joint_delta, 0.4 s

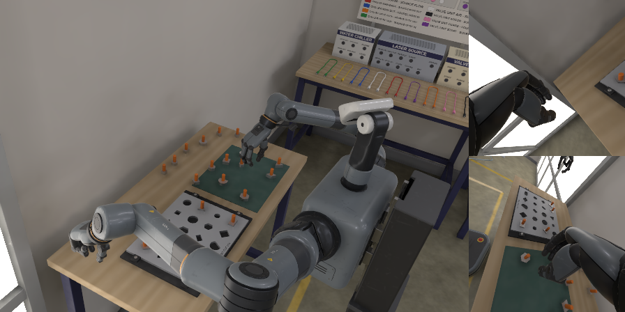R joints 21 80 -8 132 102 -73 -18, 449 -208 155, -3 -6 -100, 35 93 -7, 21, tips 17 28 123, 25 66 124, 6 66 124, -13 40 66. L joints 50 119 -57 120 94 -41 26, 522 456 188, 0 1 -100, -100 0 0, 23, tips 17 -27 124, 25 -66 125, 6 -66 124, -13 -40 66. Torso joints 635. Base. Camera -109 901 1043, 41 -71 -58, -82 -56 10

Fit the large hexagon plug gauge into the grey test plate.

R576462453490565473406500t500500500i500500500r500500500 L500500499501500501501500t500500500i500500501m500500500r500500500 B500500500
